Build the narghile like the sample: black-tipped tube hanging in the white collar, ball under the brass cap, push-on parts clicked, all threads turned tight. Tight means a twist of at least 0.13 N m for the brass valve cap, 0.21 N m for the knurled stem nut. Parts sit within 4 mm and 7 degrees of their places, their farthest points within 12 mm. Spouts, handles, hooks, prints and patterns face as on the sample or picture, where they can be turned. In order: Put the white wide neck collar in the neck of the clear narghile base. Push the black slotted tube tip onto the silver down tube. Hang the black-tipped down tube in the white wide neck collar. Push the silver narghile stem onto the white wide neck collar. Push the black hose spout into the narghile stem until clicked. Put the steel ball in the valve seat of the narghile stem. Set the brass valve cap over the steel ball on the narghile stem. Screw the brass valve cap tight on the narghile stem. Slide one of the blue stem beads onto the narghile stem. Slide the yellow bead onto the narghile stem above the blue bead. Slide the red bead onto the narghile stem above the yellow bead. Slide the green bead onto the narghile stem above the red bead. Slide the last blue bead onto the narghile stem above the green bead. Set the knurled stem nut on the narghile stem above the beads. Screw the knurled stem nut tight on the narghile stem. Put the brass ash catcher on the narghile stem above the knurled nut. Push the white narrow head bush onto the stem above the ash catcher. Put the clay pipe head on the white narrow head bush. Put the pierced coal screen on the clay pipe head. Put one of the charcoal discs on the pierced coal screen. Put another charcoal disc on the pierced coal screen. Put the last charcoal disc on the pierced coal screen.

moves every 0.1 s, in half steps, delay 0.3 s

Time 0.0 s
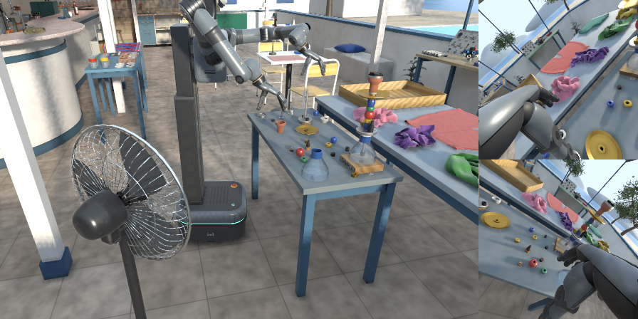C527 R537632638501600500600499499096t517487622i529606624m506607625r482607621e452521627 L602612731501600500400501501096t517513622i529394623m506393625r482393621e538569813

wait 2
L496502494494498502500
L491504486488496505500
L485506477480496507500e498502504
L478506467470494511500e498502508
L472506459463488516500e496508508
L466504452457484520500e496510508
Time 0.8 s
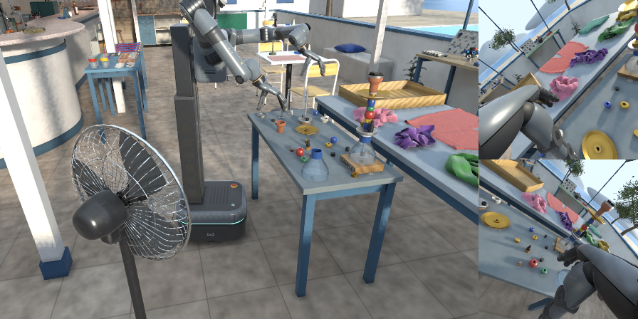C527 R537632638501600500600499499096t517487622i529606624m506607625r482607621e452521627 L602612730499600495400499500096t517513622i529394623m506393625r482393621e538570814

L461496446449482526500e495510512
L457488440441478533500e493516514
L457480440436472539500e491522516
L459468442432466547500e491516516
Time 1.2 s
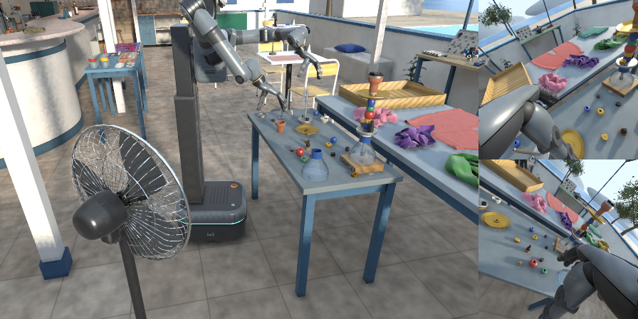C527 R537632638501600500600499499096t517487622i529606624m506607625r482607621e452521627 L595614720489594469401487494096t517513622i529394623m506393625r482393621e538571815

L463456446428460555500e489518519
L470444451425456565500e489524517
L480436461423452576500e487524519
L497432476422448586500e485522521
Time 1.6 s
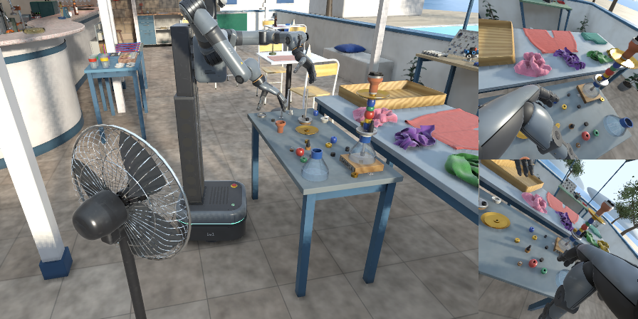C527 R537632638501600500600499499096t517487622i529606624m506607625r482607621e452521627 L585608705477564427412454488096t517513622i529394623m506393625r482393621e536575818

L514432493422446594500e483520523
L533438511423444602500e483524521
L549448526421442610500e483526519
L562452535415442614500e483528517
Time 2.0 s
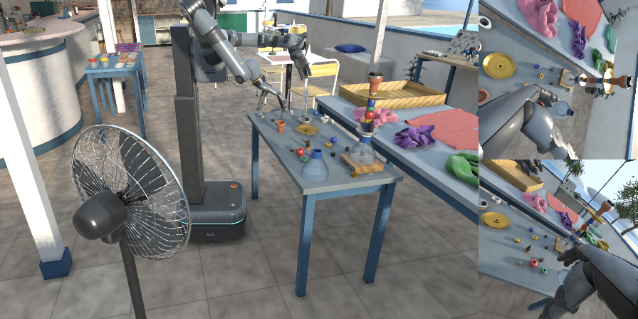C527 R537632638501600500600499499096t517487622i529606624m506607625r482607621e452521627 L582592696491501400455411503096t517513622i529394623m506393625r482393621e533579822

L570448533413444606500e492528502
L567446527414448590500
L563454525418452582500e507528480
L559472527422454580500e509528476
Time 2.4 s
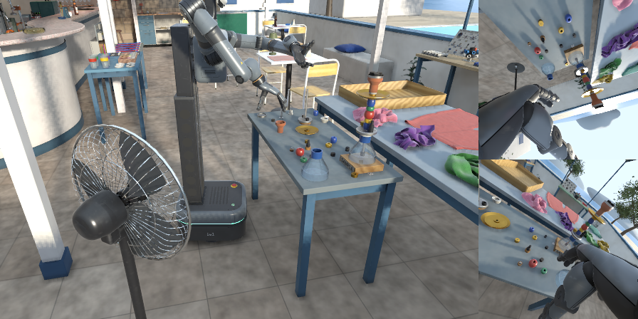C527 R537632638501600500600499499096t517487622i529606624m506607625r482607621e452521627 L594578701551461423520418554096t517513622i529394623m506393625r482393621e530584826

L553492530427454577500e511528471
L546510532431454575500
L533528529437454575500
L519544523443456575500e510522465
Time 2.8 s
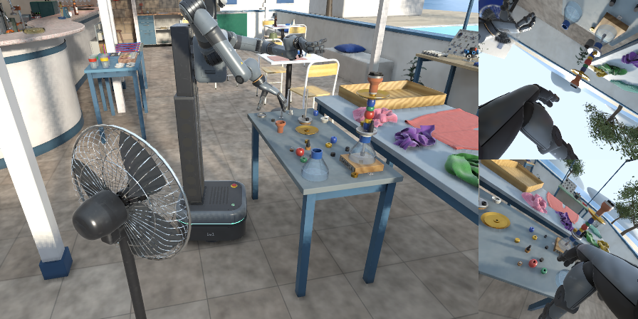C527 R537632638501600500600499499096t517487622i529606624m506607625r482607621e452521627 L610570709594479472525485596096t517513622i529394623m506393625r482393621e531589823

L503556518449458572500e511518467
L491564514455460570500e509518470
L481568513461460568500e507518470
L477566517463458566500e505516472
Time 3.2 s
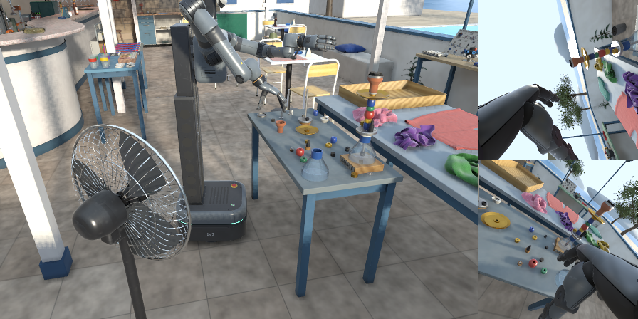C527 R537632638501600500600499499096t517487622i529606624m506607625r482607621e452521627 L617576716597524502491532594096t517513622i529394623m506393625r482393621e533594815

L479562525465454560500e503516476
L483554533466452554500e501514480
L485548533470452549500e501512482
L483542531476454543500e501510484
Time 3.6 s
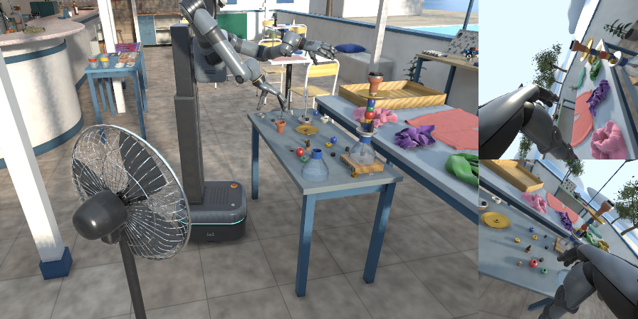C527 R537632638501600500600499499096t517487622i529606624m506607625r482607621e452521627 L614592719568572511443543570096t517513622i529394623m506393625r482393621e535598809

L481536527480458537500e501510486
L481528523485464533500e499508488
L483522517489472527500e499508488
L485516513493478520500e500504492
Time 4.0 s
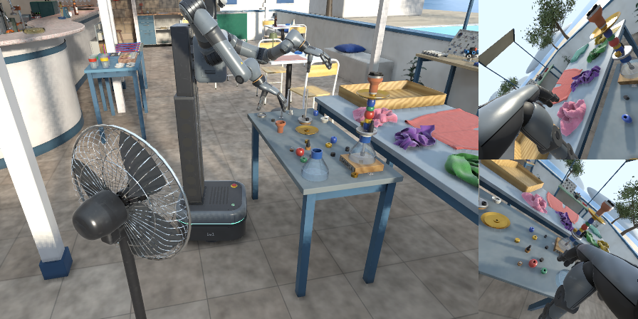C527 R537632638501600500600499499096t517487622i529606624m506607625r482607621e452521627 L608606727526596507407523530096t517513622i529394623m506393625r482393621e535601806

L488512509495484514500e502502496
L494506504496490508500
L498502502
hold
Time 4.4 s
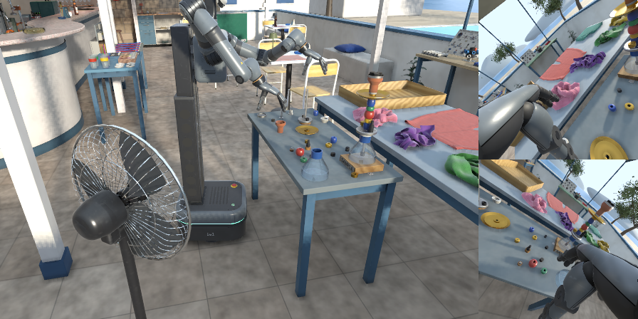C527 R537632638501600500600499499096t517487622i529606624m506607625r482607621e452521627 L604611730506600501401506508096t517513622i529394623m506393625r482393621e534603803

hold
B500500499
B500500493
B500500484
B500500472
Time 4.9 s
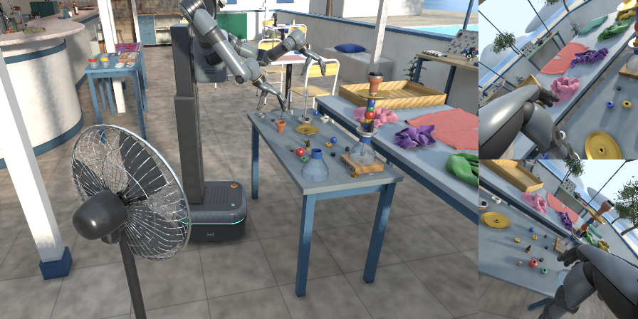C527 R537632638501600500600499499096t517487622i529606624m506607625r482607621e451521627 L602612731501600500400501502096t517513622i529394623m506393625r482393621e534603803

R498500498 B500500462
L498500496 B500500453
R498500498 B500500446
B500500440
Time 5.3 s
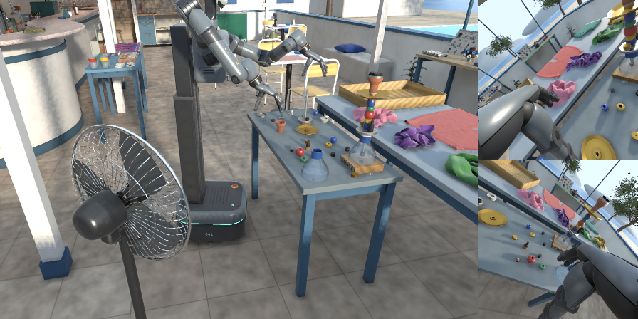C527 R532632633501600500600499494096t517487622i529606623m506607625r482607621e447521627 L602612723501600499400501507096t517513622i529394623m506393625r482393621e538603799

B500500434
R498500500 B500500428
L500498498 B500500423
R498500498 B500500420
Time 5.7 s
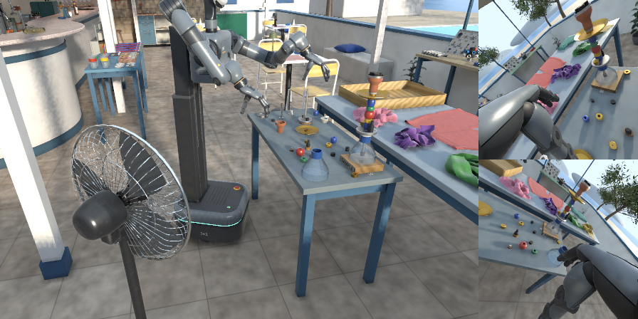C527 R514632620501600499597499477096t517487622i529606623m506607625r482607621e431521629 L599612696501600499403501524096t517513622i529394623m506393625r482393621e547604784

L498500498 B500500419
B500500420
B500500421
B500500424
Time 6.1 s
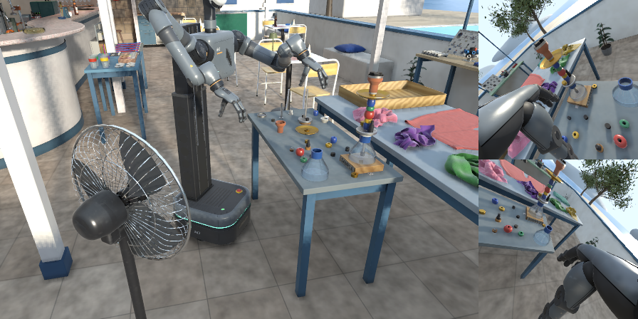C527 R487632608501600499589499455096t517487622i529606623m506607625r482607621e408522636 L587612662501600499411501546096t517513622i529394623m506393625r482393621e557603760

B500500427
B500500432
B500500439
L502500502 B500500447
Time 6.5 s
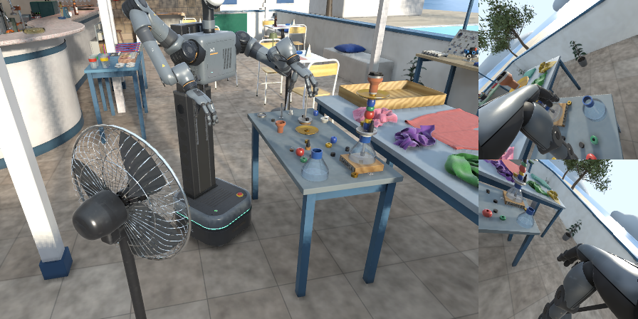C527 R461632603501600499578499437096t517487622i529606623m506607625r482607621e387522648 L570612635500600499423501564096t517513622i529394623m506393625r482393621e562603733

R502500502 B500500455
L502500504 B500500464
B500500473
R502498500 B500500483
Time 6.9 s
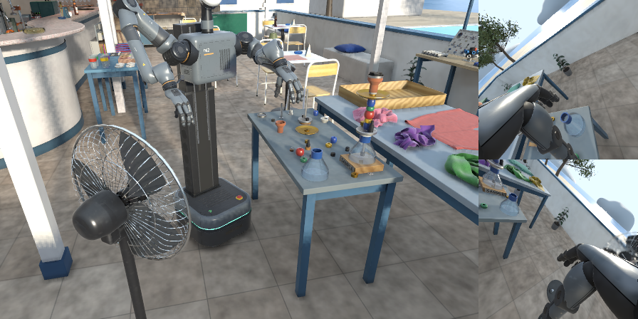C527 R434632603500600499563499423096t517487622i529606623m506607625r482607621e373522661 L548612612500600499438501578096t517513622i529394623m506393625r482393621e560603712

R504498500 L504500502
B508500499
B521500501
B536500501
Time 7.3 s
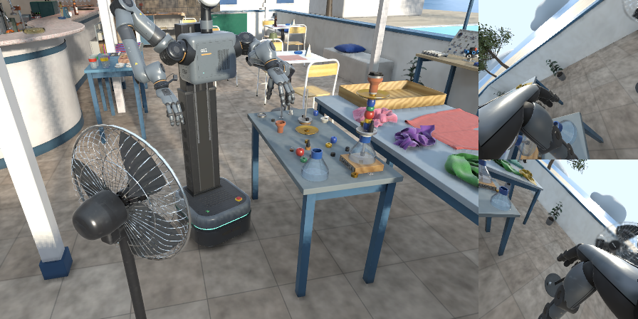C527 R425632605500600499557499418096t517487622i529606623m506607625r482607621e367522668 L539612605500600499444501583096t517513622i529394623m506393625r482393621e558604702

B548500501
L506506490 B555500500
B555500500
B549500500
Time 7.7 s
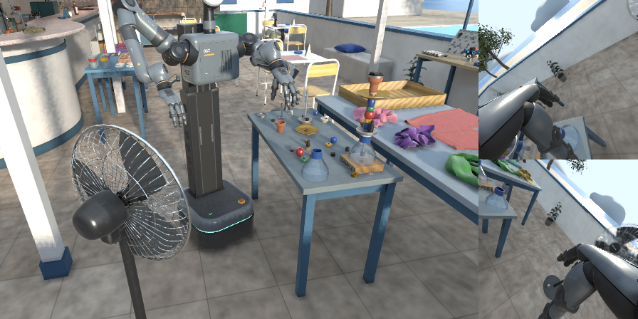C527 R431631596501600499557498418096t517487622i529606624m506607625r482607621e372521661 L545611597501600499443502582096t517513622i529394623m506393625r482393621e563604696

B539500500
B525500500
B510500502
B501500512
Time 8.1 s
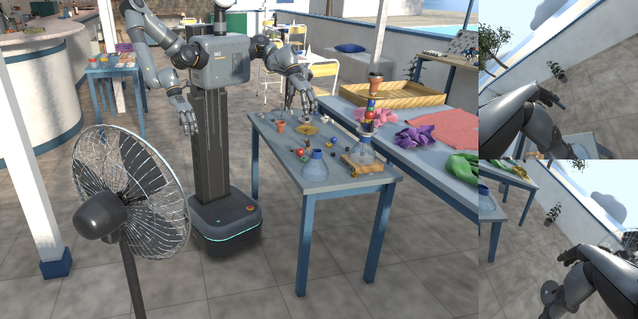C527 R446632576500600499557500418096t517487622i529606623m506607625r482607621e385521642 L559613577500600499443500582096t517513622i529394623m506393625r482393621e577604677

B498500530
L500498506 B499500545
R508500500 L508504500500498500500 B500500548
B500500537
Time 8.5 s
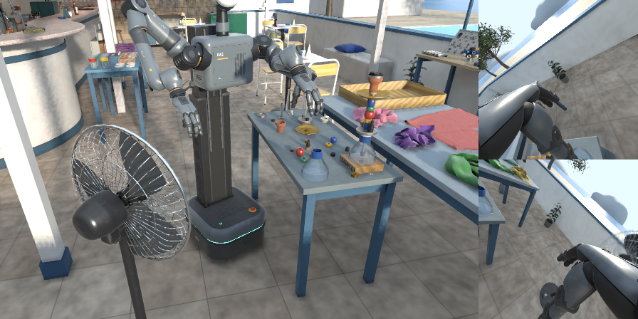C527 R450632573500600499559499419096t517487622i529606623m506607625r482607621e390521636 L564612576500600499442501581096t517513622i529394623m506393625r482393621e581604672

B500500517
R492500500 L492496500
R490500500
hold
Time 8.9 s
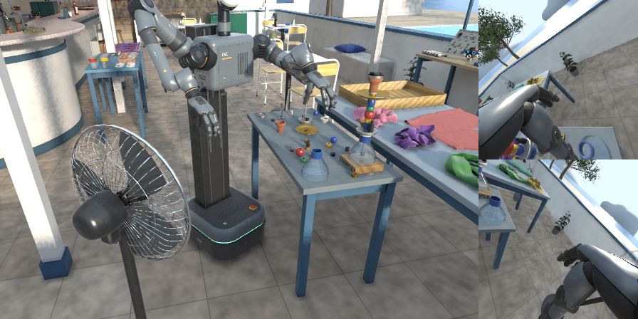C527 R467632571500600499569499428096t517487622i529606623m506607625r482607621e399521626 L580613589500600499431501573096t517513622i529394623m506393625r482393621e583604687

hold
hold
hold
hold
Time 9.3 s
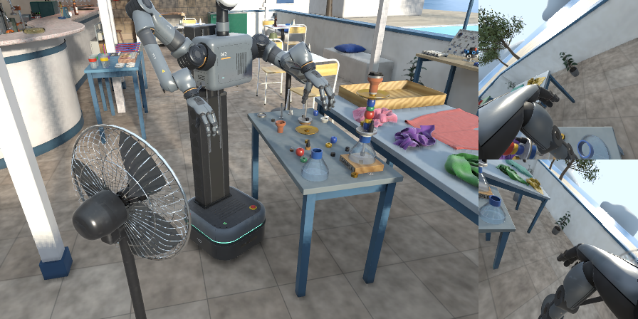C527 R465632571501600499568499427096t517487622i529606623m506607625r482607621e399521626 L577612588501600499432501573096t517513622i529394623m506393625r482393621e583604687

hold
hold
hold
R502508500e500510500 L502510500e500510500
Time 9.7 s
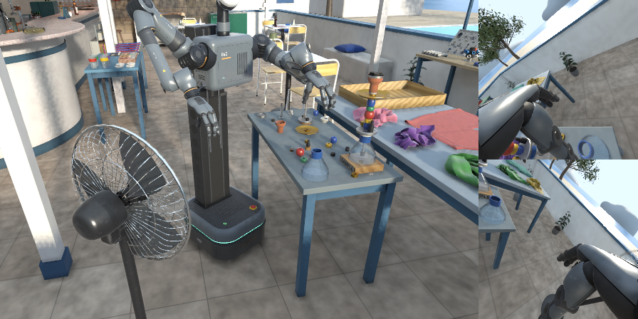C527 R465632571500600499568499427096t517487622i529606623m506607625r482607621e399521626 L578612588501600499432501573096t517513622i529394623m506393625r482393621e583604687

R500524500e500526500 L500524500e500526500
R500540500e500538498 L498540500e500538500
R500546500e500542496 L500544500e500542502
R500542500e500540500 L500542500e500542500
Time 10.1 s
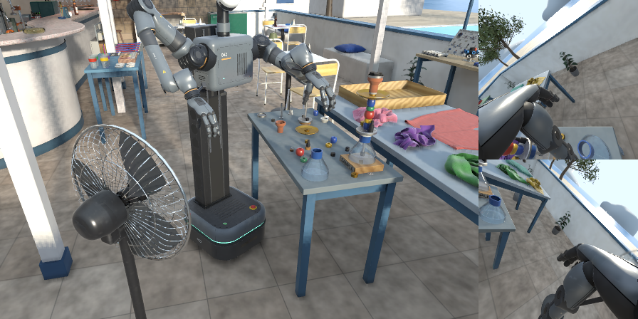C527 R465633571500600499568499427096t517487622i529606623m506607625r482607621e399522626 L578614588501600499432501573096t517513622i529394623m506393625r482393621e583604687

R500530500e500534508 L500530500e500534498
hold
L500500502
hold
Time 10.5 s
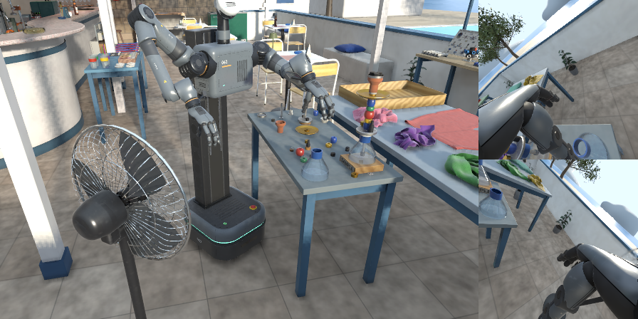C527 R465643571500600499568499427096t517487622i529606623m506607625r482607621e399531625 L578623588501600499432501573096t517513622i529394623m506393625r482393621e583613687

hold
R500502500
hold
Lr500502500
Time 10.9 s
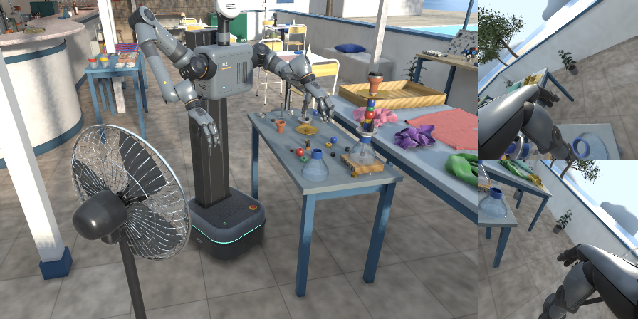C527 R465643571500600499568499427096t517487622i529606623m506607625r482607621e399533626 L578624589501600499432501573096t517513622i529394623m506393625r482393621e583615687

Lr502520501
Lr504551488
Lr505563459
Lr503546448
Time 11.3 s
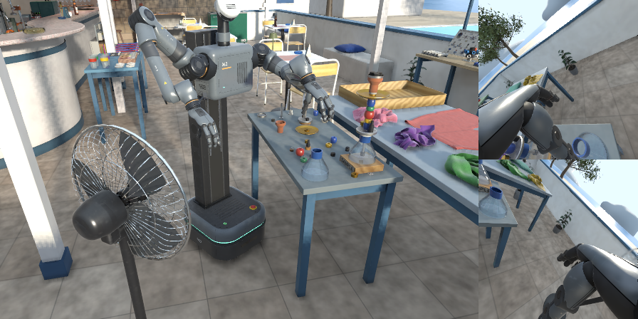C527 R465643571500600499568499427096t517487622i529606623m506607625r482607621e399533626 L578624589501600499432501573096t517513622i529394623m506393625r482394621e583615687

Lr501518458
L500500500
Lr500499494
L502502502t500498501i500502501m500503500r500500498
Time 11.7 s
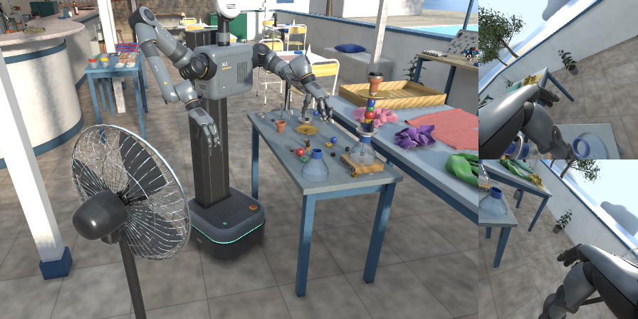C527 R465643571500600499568499427096t517487622i529606623m506607625r482607621e399533626 L578624588501600499432501573096t517513622i529394623m506393625r487460578e583615687

L510510510500496500500t500492502i499508501m500508500
L523518523498490500500t500489502i499511501m500512500
L538530544498482498500m500512500
L549538564498476498500t500495500i500504500m500505500
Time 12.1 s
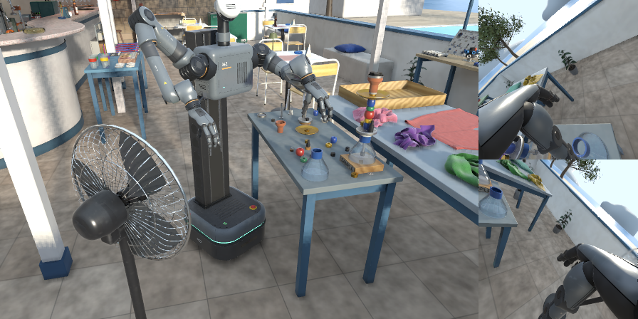C527 R465643571500600499568499427096t517487622i529606623m506607625r482607621e399533626 L579624589501600499431501573096t517512622i529395624m506394625r487460567e583615687

L551542576496472498500t500497500i500503500m500503500
L550544584496470498500t500497500
L544542590498470498500t500494501i500505501m500505500r500500499e504526582
L540540592498470498500t500499500i500501500m500501500r500499500e502520582
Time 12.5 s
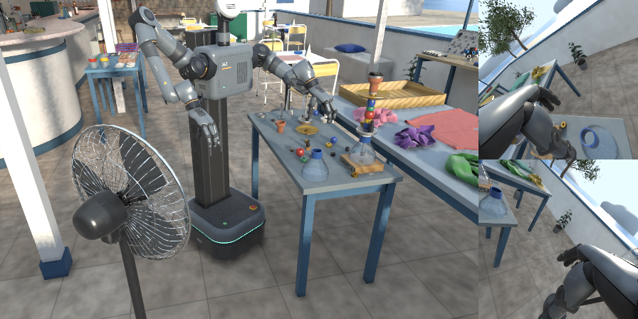C527 R465643571500600499568499427096t517487622i529606623m506607625r482607621e399533626 L587631599502600497421503562079t517502624i528405625m506406625r487460567e585620696

L538538592498470498500t500495500i500503500m500503500r500500499e496518582
L536536594498470498500t500487500i500506500m500506500r500500497
L532536597498468498500t500501500i500499500m500499500r500501500
L530536597500468498500t500505499r500500501
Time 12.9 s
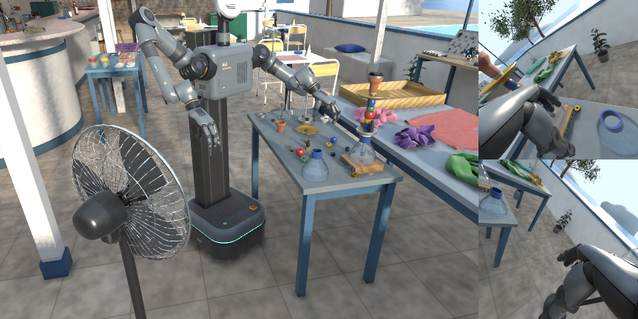C527 R465643571500600499569499427096t517487622i529606623m506607625r482607621e399533626 L597640619504600495409506542072t517498624i528409625m506409625r487460567e585626715

L531532599500470498500
L529532599500470498500e476498583
L527532599498468498500e474494579
L527530599498468498500
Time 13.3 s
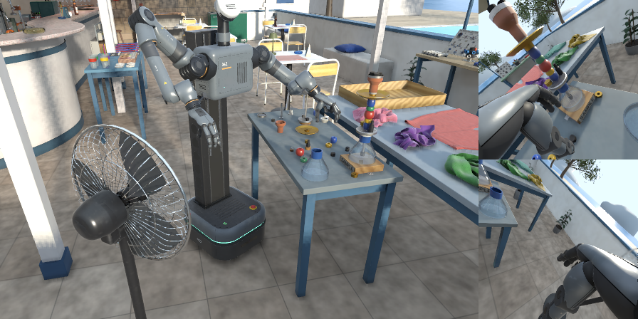C527 R465643571500600499569499427096t517487622i529606623m506607625r482607621e399533626 L605648640507600494402508519071t517496624i528409625m506409625r487460566e582630733

L525528601500468500500
L523528601500468500500
L523528601498468500500
L523528601498468498500e457484564
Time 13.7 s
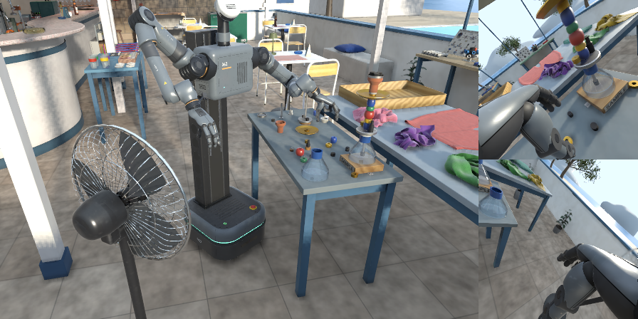C527 R465644571500600499569499427096t517487622i529606623m506607625r482607621e399533626 L610654660509599494400509498074t517499623i528408625m506408625r487460567e575630751

L523526601500468498500
L521526601500468500500
L521526603498468500500
L521526603498468500500e448490542
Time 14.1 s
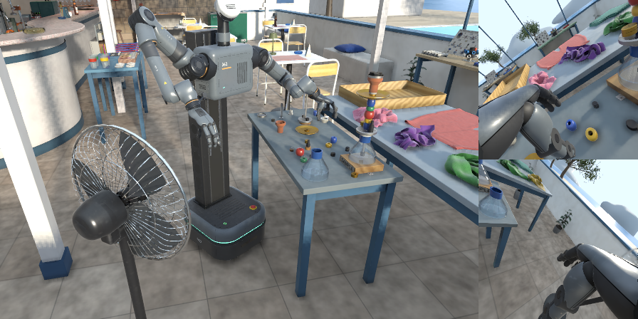C527 R465643571500600499569499427096t517487622i529606623m506607625r482607621e399533626 L616661685511599494405509471074t517499623i528408625m506408625r487460567e566627767

L521526603498466500500e452490536
L519524603498466500500e451494530
L519524601498468500500e453496524
L521524601498468500500e457498518
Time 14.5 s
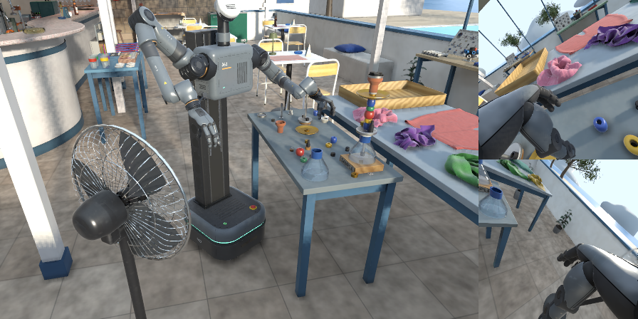C527 R465643571500600499569499427096t517487622i529606623m506607625r482607621e399533626 L621667708511599495414507449074t517499623i528408625m506408625r487460567e554625778

L521524603498466500500e461500514
L519524603498466500500e464502510
L519524603498466500500e470504507
L521524603498466500500e478504505
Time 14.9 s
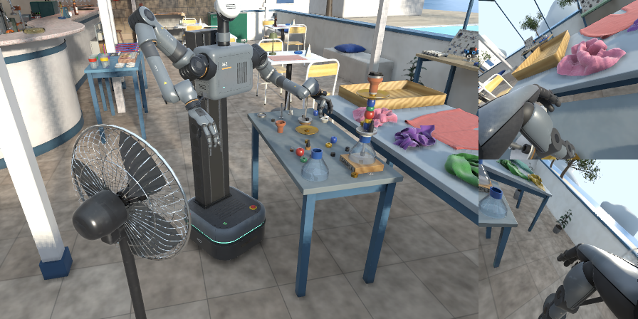C527 R465643571500600499568499427096t517487622i529606623m506607625r482607621e399533626 L626672730512599495430505429074t517499623i528408625m506408625r487460567e543624783

L523524603498466500500e484506501
L523524599496468500500e492506498
L520524587496470498500e498508496
L517522571498474498500
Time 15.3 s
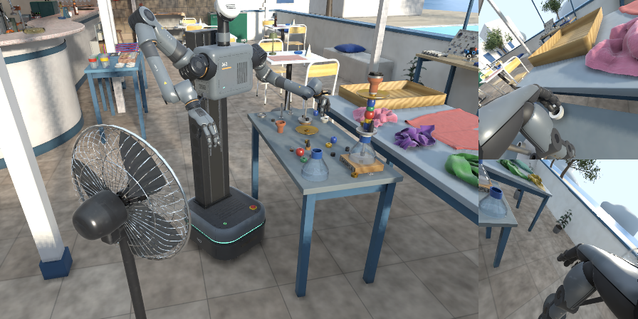C527 R465643571500600499569499427096t517487622i529606623m506607625r482607621e399533626 L630678753512599496451503413074t517499623i528408625m506408625r487460567e537625785

L514518549500482500500
L511516528500490500500
L507510512
L502502502500498500500
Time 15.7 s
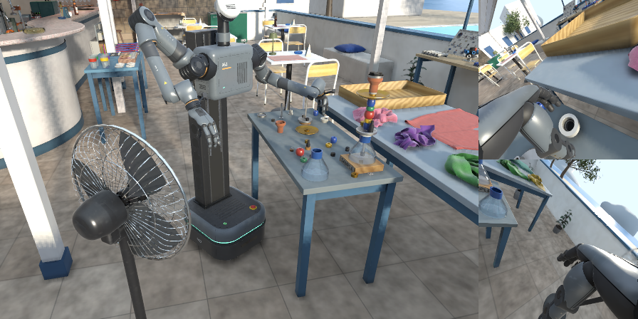C527 R465643571500600499569499427096t517487622i529606623m506607625r482607621e399533626 L634683771513599496470500405074t517499623i528408625m506408625r487460567e536627784

hold
hold
hold
hold
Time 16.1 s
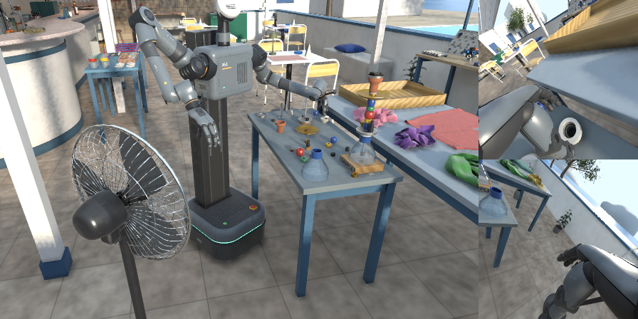C527 R465643571500600499568499427096t517487622i529606623m506607625r482607621e399533626 L636685773513599496473499404074t517499623i528408625m506408625r487460567e537628783

L502516498t500495500i500501500m500503500
L504534498i500504500m500505500
L504540498m500504500
L504536498t500495500i500504500m500505500
L502530498i500504500e504504496
L500524500t500495501i500501500m500502500
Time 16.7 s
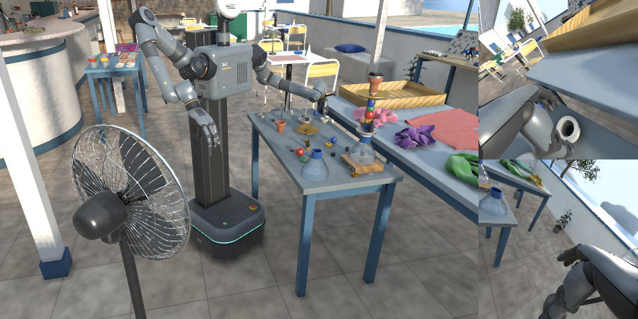C527 R465643571500600499568499427096t517487622i529606623m506607625r482607621e399533626 L636687773513599496473500404072t517497623i528409625m506409625r487460567e538629782

L500512500t500486500i500506500m500506499r500500498
Lt500498500i500500499m500501500r500500499
Lt500503500i500501500r500500501
L500500500m500497501r500500501
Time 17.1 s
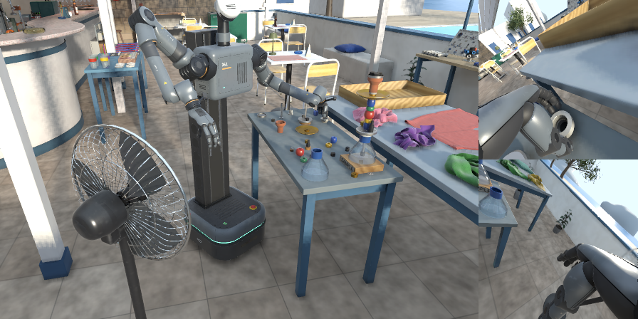C527 R465643571500600499568499427096t517487622i529606623m506607625r482607621e399533626 L637695773513599496473500404060t517491623i527414625m506415625r487460567e539630781

Lt500498500i500504500m500503500
Lt500496500m500505500
Li500505500
Lt500496500i500505500m500505500
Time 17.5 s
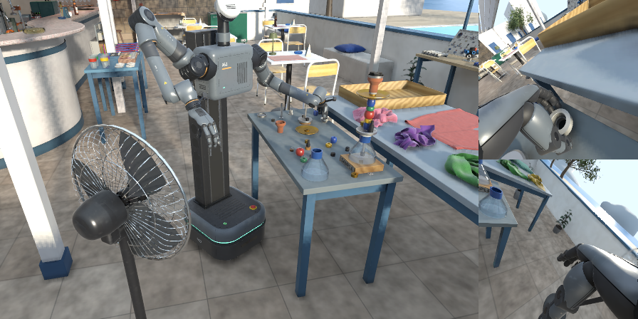C527 R465643571500600499568499427096t517487622i529606623m506607625r482607621e399533626 L637696773513599496473500404058t517490624i527415625m506416625r487460567e539631780

Lt500496500i500505500m500505500
Lt500501500i500505500m500502500
Lt500493499i500503500m500503499
Lt501478496i499509499m500509497r500500497
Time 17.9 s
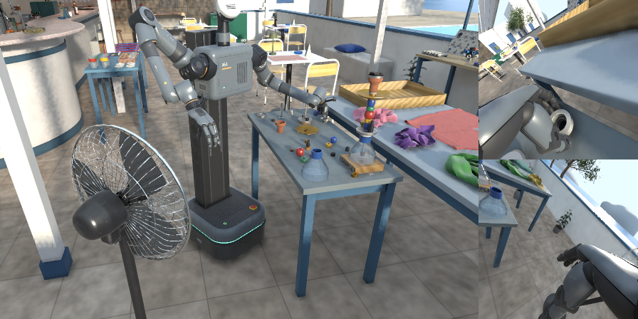C527 R465643571500600499568499427096t517487622i529606623m506607625r482607621e399533626 L637696773513599496473500404049t517486624i527421625m506421625r487460567e539631780

L500498500t503463490i499515497m500516495
L500482500t504461488i499518496m500518494r500500497
L498466492500502500500t504461488i498521495m500520494r500500497
L492464462500512500500r500500497
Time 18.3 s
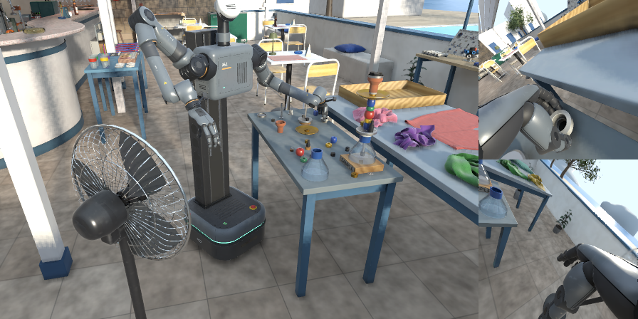C527 R465643571500600499568499427096t517487622i529606623m506607625r482607621e399533626 L637696773513599496473500404045t517485623i526423625m506423624r487460565e539631780

L485470431500522500500r500500497e494490508
L480480409500528500500m500520494r500500497e496492506
L477486397500532500500e502498500
L477488393500534500500r500499497e506500498
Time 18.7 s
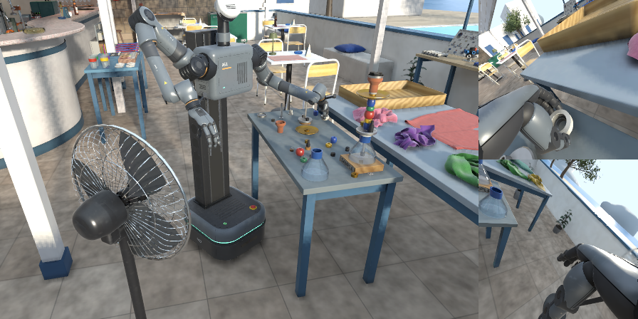C527 R465643571500600499568499427096t517487622i529606623m506607625r482607621e399533626 L635689767513599495467500405044t516483623i526423625m506423624r487460562e538630782

L477486393500532500500e512502495
L475486395500532502500e516502493
L475486395498532502500t505461487r500499499e520504491
L475484395498532500500e524504489
